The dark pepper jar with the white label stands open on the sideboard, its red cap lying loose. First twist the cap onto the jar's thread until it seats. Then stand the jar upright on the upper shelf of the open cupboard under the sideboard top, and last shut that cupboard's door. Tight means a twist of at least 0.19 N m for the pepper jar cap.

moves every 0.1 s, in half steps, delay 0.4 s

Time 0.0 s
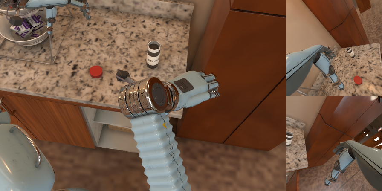C560 R530647330499600500580500560108t516523626i525655627m507655627r489656622l472656603e516639244 L440651401500600500420500440108t516477626i525345627m506345627r489344622l472344603e357657371

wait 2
Lr500512503l500503502
Lr499548501l502530515
Li501500500r500579478l507571508
Lr501575450l509587472
Lr502543453l504559448
Lr501514472l502523458
Lr501502492l501503482
Ll502500497
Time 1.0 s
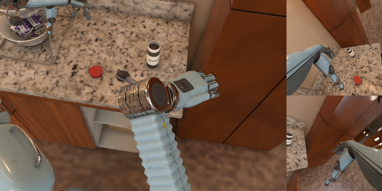C560 R530647330499600501580500559108t516523626i525655627m507655627r489656622l472656603e516639244 L440651401500600500420500440108t516477626i525345627m506345627r488394622l475378618e357657371

R499502501501500501500t500505500i500495500m500495500r500495500l500497502 L500502500t500493500i500505500m500505500r501500498l501500494
R498508510506500503500 L501508501t500495500
R500520523508502506500t500505500i500495500m500495500r500495500l500497502 L504520501500498500500t500496500i500505500m500505500r500500499
R499538542515504510500t500501500i500499500m500499500r500496500l500498501 L508536506500494500500t500501500i500501500m500501500
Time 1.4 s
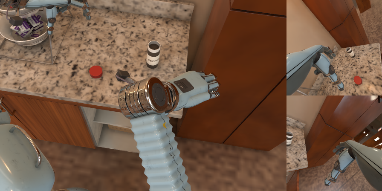C560 R530647330499600501580500559108t516523626i525655627m507655627r489656622l472656603e516639244 L440651401500600500420500440108t516477627i526345627m506345627r490437574l479439569e357657371

R498554561524506516500t500504501i500497501m500498501 L510552510500492500500t500497501i500503501m500503501r499500498l501500498
R495564572529506519500t500501500i500499500m500499500 L511564511499490501500t500499500i500501500m500501500r499500500l501500500
R493570579534506520500t500504500i500497500m500498500 L513570510499490501500t500496501i500503501m500503501r500500498l501500498
R493574582537506520500t500501500i500501500m500501500 L513570510501490501500t500499499i500501499m500501499r500500501l501500500
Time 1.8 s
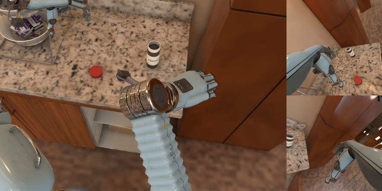C560 R529649333497600504581500559106t516528626i525650627m507650627r489651622l472653605e517641244 L440653401500600500420500440106t516472627i526350627m506350627r491437572l479439563e359662375

R495576583537506520500i500499500m500499500e521562527 L513570510501490501500
R492576583537506520500t500499500e517562531 L511570509499492501500t500500499l501500501
R491576582537506517500 L511572509499494501500
R489576583537506517500 L511572509500494500500
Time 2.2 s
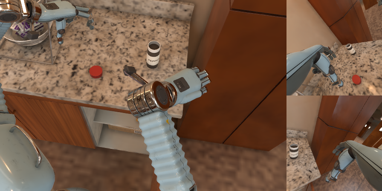C560 R528663350484595525584499555101t516530627i525648628m506648627r489648622l472651606e522650249 L443666403500600500425500434102t516470627i526352628m506352628r490437571l479439562e364676382

R488578585537508517500 L511572509500494500500
R488576585537508517500 L511570509500494500500
R485576585538506516500e488592551 L510570507500494500500
R485576585538506516500 L511572506500494500500
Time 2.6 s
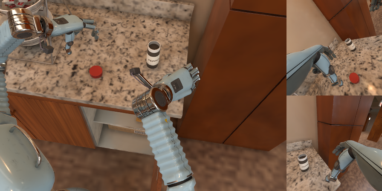C560 R526679369473582550586498551100t516531627i525647628m506648627r489648622l472651606e525664257 L446682406500600500429500429100t516469626i526353627m506353627r491437572l479439563e365689383

R486574583537506515500 L511570506
R486568575532506513500 L510562507500496500500
R488556562528506512500 L508550506
R492538541521504507500 L506532503500496500500
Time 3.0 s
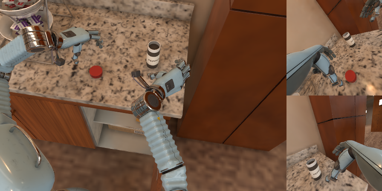C560 R523695389466562571589497546100t516530627i525647628m506648627r489648622l472651606e524683268 L448698408500600500433500426100t516469626i526353627m506353627r491437572l479439563e364700382

R496522521511502503500e479528518 L503520500
R498508510506502500500e490508510 L501508499
hold
hold
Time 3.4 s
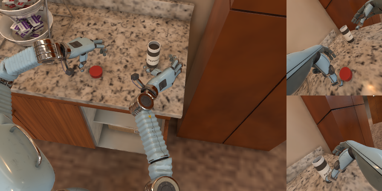C560 R520709407463540584591496542101t516530627i525647628m506648627r489648622l472651606e516704280 L451712410500600500435500424100t516469626i526353627m506353627r491437572l479439563e363708380

R500498497
hold
hold
R499502504i500498500m500498500r500498500l500498500 L500504500t500500501i500503501m500503501
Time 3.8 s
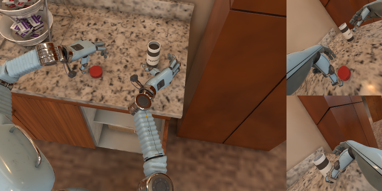C560 R519712410463534587591495541101t516530627i525647628m506648627r489648622l472651606e513707282 L451715410500600500436500423100t516469626i526353627m506353627r491437572l479439563e363710379

R496506513t500503503i500490500m500489500r500489500l500489500 L500512500t500496503i500506500m500506500
R490510524t500510501r500490500 L499522499t500490501
R487512532t500511500i500496500m500495500r500495500l500496499 L499532499t500490500i500505500m500505500
R484514535t500503498i500498500m500498500r500498500l500499499 L500536500i500505500m500505500
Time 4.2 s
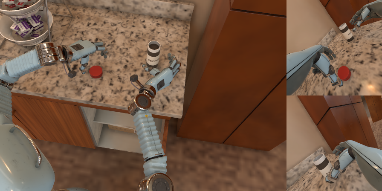C560 R519712410464534587591495540101t516530627i525647628m506648627r489648622l472651606e513707282 L451715410500600500436500423100t516469626i526353627m506353627r491437572l479439563e363710379

R483516537 L501538499t500500501i500503501m500503501r500500499l501500499
R483516537t500500498l500499500 L501538499t500504498i500503500m500503500r500499500l501500500
R485514534e464494532 L500534500t500502498i500501500
R490510524t500501500e473492527 L500526500t500501497
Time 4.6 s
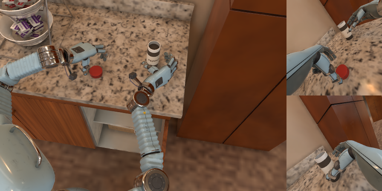C560 R517714415463534587591495541084t516538630i525638628m506638627r489638622l472641606e509708286 L451719410500600500436500423087t516462629i526359627m506359627r491437572l479439563e362713378

R494506514t500502500i500498500m500499500 L501516499
R497504506t500504501i500500499 L500506497t500496500
Rt500502500i500499500 Li500503500m500503500r500500499l500500499
Rt500502500i500501500 Lt500492501i500506500m500506500r500501496l501500496
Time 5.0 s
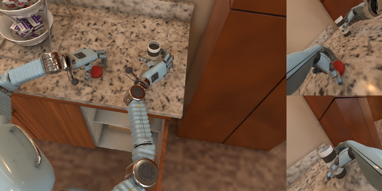C560 R514718423463534586591495541083t516537627i525637628m506637627r489637622l472640606e501708294 L451728410500600500436500423085t516464628i526363627m506363627r491437572l480439563e360718375

Lt500499500i500499500m501500500r499500500l501500500
Rt500506500i500494500m500494500r500494500l500494500 Lt500495500i500505500m501505500r500500501
Rt500512500i500488500m500488500r500488500l500488500 Lt500489500i500512500m500512500
Rt500512500i500488500m500488500r500488500l500488500 Lt500488500i500512500m500512500
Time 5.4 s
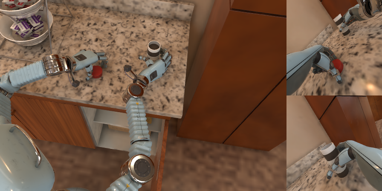C560 R513719425464534587591495540080t516540628i525636627m506636627r489637622l472640606e498708296 L451730410500600500436500423080t516460627i526364627m506364627r491437572l479439563e359719374

Rt500512500i500488500m500488500r500488500l500488500 Lt500488500i500510500m500510500
Rt500501500i500500501m500500499r500499500l500497500 Lt500499500i499500500m500501500r499500499l500500499
Rt500506500i500497500m500499499r500499500 Lt500494500i499504500m500505499r499500496l500500497
Rt500513500i499493500m500497499r500498500 Lt500488500i499508500m500508499l501500496
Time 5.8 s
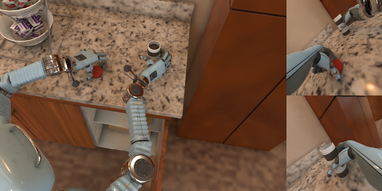C560 R513719425464534587591495540067t516547628i525630627m506631627r489632622l472634606e498708296 L451730410500600500436500423066t516453628i526371627m507371627r491437571l480439563e360719374

Rt500514500i499491499 Lt500487500m500509499r500500496
Rt500515499i499488499m500492499l500498500 Lt500484499i499512499m500512498r500500496l501500497
Rt500513499m500491499l500497500 L500500500r500500496l501500497
R500498500 L500498500r500500496l501500497
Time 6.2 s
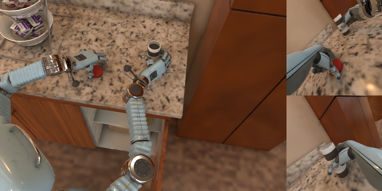C560 R513719425464534587591495540059t517551628i525626628m506628627r489627622l472625606e498708296 L451730410500600500436500423058t516449628i525375628m507374627r490437570l479439562e360719375

R501492499 L500488500t501486500r500500496l501500497
R500484494500502500500 L501472499r500500496l500500497
R497480483500506500500 L506446497
R490480470500512500500 L511424500r499499497l500500497
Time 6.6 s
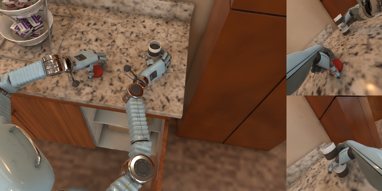C560 R513719425464534587591495540055t517555628i525626628m506627627r489627622l472624606e498708296 L451730410500600500436500423055t516446628i526375627m507375627r491438565l479439557e360719375

R472488460501516499500 L521408502
R448494456500518497500e500520492 L533396502
R423498461500516497500e486518505 L540390503r499498499l500499499
R403500469501512499500e469518517 L545392503e569424531
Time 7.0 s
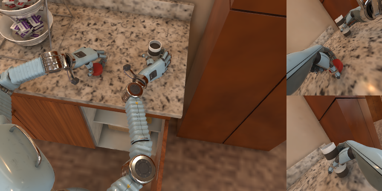C560 R513716424466535587592495538055t517556628i524626628m506627627r488627622l472623606e500707295 L452724410500600500436500423055t516446628i526376627m507375627r491438561l479439554e361715377

R396500473500510500500e459516524 L555408499e582440524
R400498478500508500500e456510526 L568426495501498499500e587450518
R420500483500506500500e466496525 L574458490e572458511
R444500488499504499500e480482520 L568488487e552476505
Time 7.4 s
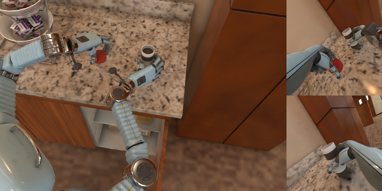C560 R503715415478535591596493526055t517556628i524626628m506627627r488627622l472623606e500711294 L458702411500600500436499423055t516446628i526376627m507375627r490437559l478438552e372699385

R468500493e491480511 L548512489
R486498497500500500500e500484506 L530524493
Re503490503 L514524495
L504516496
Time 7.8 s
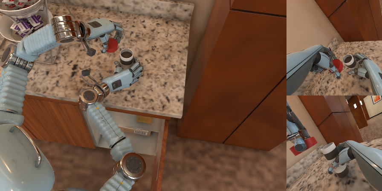C560 R482715410484535592598493519055t517556628i524626628m506627627r488627622l472623606e491713299 L472686410499600499437499422055t516446628i526376627m507375627r490436558l478437551e390686389

L499506499
hold
hold
L501498499
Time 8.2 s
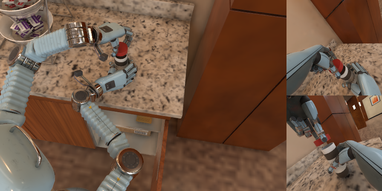C560 R478715409486536592598493518055t517556628i524626628m506627627r488627622l472623606e490710301 L480690409499600500437499422055t516446628i526376627m507375627r490436558l478437551e395688390

hold
hold
R500498497
L500498497
hold
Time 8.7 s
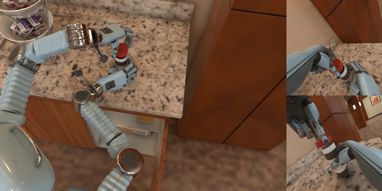C560 R478715409485536592598493518055t517556628i524626628m506627627r488627622l472623606e490710301 L480691409500600500437500422055t516446628i526376627m507375627r490436558l478437551e394688389

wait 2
L500500497
R501498499500500497500 L499502496
L499506496
L499506496501498499500
L499504496
L499502496
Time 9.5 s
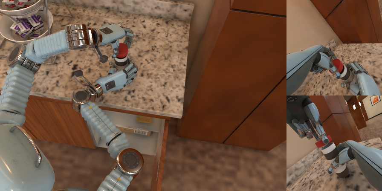C560 R478715409485536592598492518055t517556628i524626628m506627627r488627622l472623606e490710301 L480691408500600500437500422055t516446628i526376627m507375627r490436558l478437551e394688389

hold
hold
R499498499501500499500 L499500499499502499500
L500502500
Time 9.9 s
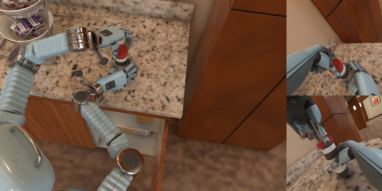C560 R479715409486536592598491518055t517556628i524626628m506627627r488627622l472623606e490710301 L480693408501600501438501422055t516446628i526376627m507375627r490436558l478437551e394689389

L500502500
L501504499
R501498499 L500508497
L499510499
L499512499
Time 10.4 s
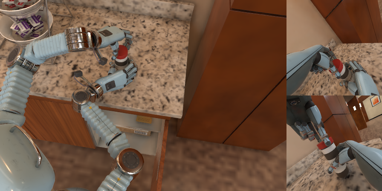C560 R479715409486535592598491518055t517556628i524626628m506627627r488627622l472623606e490710301 L480693408501600500437501422055t516446628i526376627m507375627r490436558l478437551e393689389

L500514497
L501510499
L500506500
L499504499
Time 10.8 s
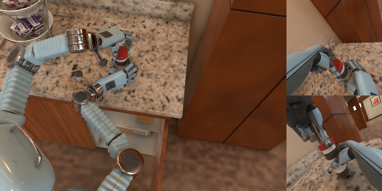C560 R479715409486535592598491518055t517556628i524626628m506627627r488627622l472623606e490710301 L480695408501600500437501422055t516446628i526376627m507375627r490436558l478437551e392690389

Lt502486499m499512499r500499499
hold
hold
R500498497500496500500 L500500500500506500500
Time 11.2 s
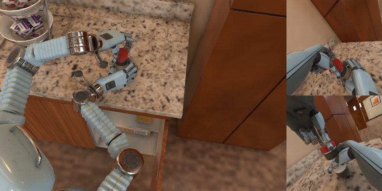C560 R479715409486535592598491518055t516556628i524626628m506627627r488627622l472623606e490710301 L480697408501600500437501422055t516446628i526376627m507375627r490436558l478437551e391692389

R500498497500490500500 L500502500500516500500
R501498499500482500500 L499502499500532500500
R504496499500474500500 L499500499500546500500
R504496499500470500500 L500498500500552500500
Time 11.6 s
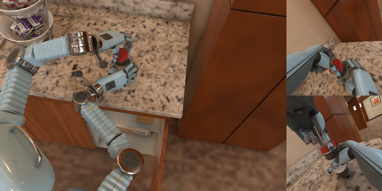C560 R479715409486535592598491518055t516556628i524626628m506627627r488627622l472623606e490710301 L480697408501600500437501422055t517446628i525376627m506375627r490436558l478437551e391692389

R506496497500468500500e549490464 L500500500500554500500
R504498499500468500500 L500502500499554499500
R504498499500468500500e537500464 L499500499499554499500
R504498499500468500500e533510465 L500500500500554500500
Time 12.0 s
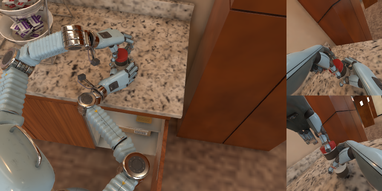C560 R478715409474535590595491531055t516556628i524626628m506627627r488627622l472623606e497710297 L479698408501600500421500439055t517447628i525376627m506375627r490436558l478437551e386693389

R504498499500468500500 L501500499500554500500
R506498500500468500500 L501500499500556500500
R504498501499468499500 L500498500501556499500
R503500500499468499500 L501500499501554499500t499485500
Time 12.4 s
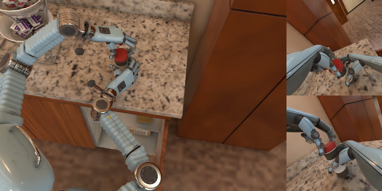C560 R478715409453535581584491553055t516556628i524626628m506627627r488627622l472623606e506710289 L479698408500600499403500476055t517447628i525376627m506375627r490436558l478437551e384696388

R503500500500468500500 L501500499500554500500
R501498501500468500500 L503500497500552500500
R501498501499472501500 L503498497501548501500
R500498500500480500500 L503496497501536501500
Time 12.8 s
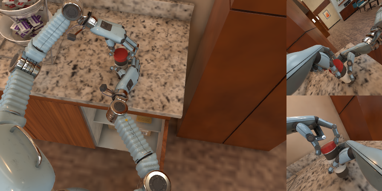C560 R478715409435536567569491572055t516556628i525626628m506627627r488627622l472623606e512708283 L479698409500600499402500519055t517447628i525376627m506375627r490436558l478437551e393696389

R499498499499488499500 L501498496500524500500
R497498500499494499500 L500498497
hold
hold
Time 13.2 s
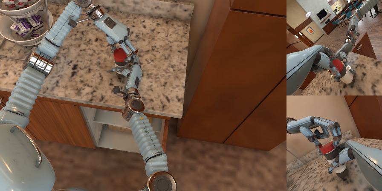C560 R478715408421535550550491586054t516556628i525626628m506627627r488627622l472623606e516700281 L480698409500600499417501555054t516446629i525376628m506376628r490436558l478437551e408690389

Lt500489499i500508500m501508499
Lt500496500i500503500m500503500
Lt500501500i500499500m500499500
L500500497500500500500t500503501i499497500m499497500
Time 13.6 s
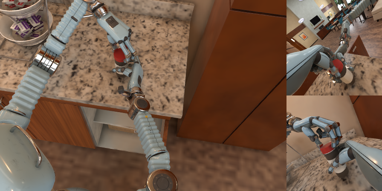C560 R479715408418535546545490589055t516556628i525626628m506627627r488627622l472623606e516697281 L480698409500600499423501564054t516446629i525377628m506376628r490436558l478437551e413687388

Lt500504501i500495500m500495500
L500500500t500503500i500496500
Lm500498500
R499498499500502500500t500512499m500492500r501496500 L499498499500496500500e487500501
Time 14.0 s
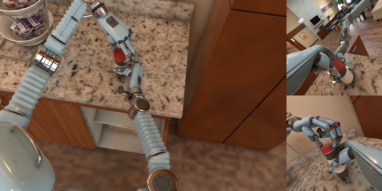C560 R478715408418535545545490589054t516556628i525626628m506627627r488627622l472623606e516697281 L480698409500600499423501564057t515449628i526376628m506375628r490436558l478437551e413687388

R499498499500506500500 L499500499500490500500t501500500
R497498497500512500500 L497500500500476500500t501499500
R497500497500520500500 L499500499500464500500r501500500l499500500
R497498497500526500500e490536501 L499498499500456500500
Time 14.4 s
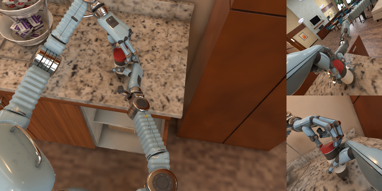C560 R478715408418535546545491589054t516556628i525626628m506627627r488627622l472623606e516697281 L480698409500600498423501564065t515453629i525371628m506371628r490436558l478437551e413687388

R496498499500528500500 L499498499500452500500
R496498499500528500500 L497498497501450499500
R497498497500528500500 L499500496500450497500i500498500m500498500r500501502l500500502
R497498497501528501500 L500498497499452499500r499500505l501499503
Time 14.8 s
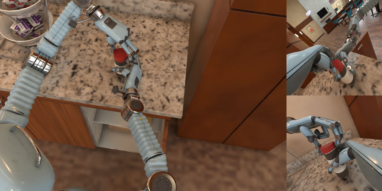C560 R478715408424536555556491583054t516556628i525626628m506627628r489627622l472623606e515702281 L480698409499600499411500546065t516452629i525371628m506371628r491436558l477437551e405691389

R496498499503528500500e471524522 L499498499499452499500t500501499m501498499r499501505l502501505
R496498499501528499500 L499498499500450500500r499501509l503502508
R494498500500528500500 L500500497500450500500r500500505l502502506
R496498499501530501500 L500500497499452499500r500499505
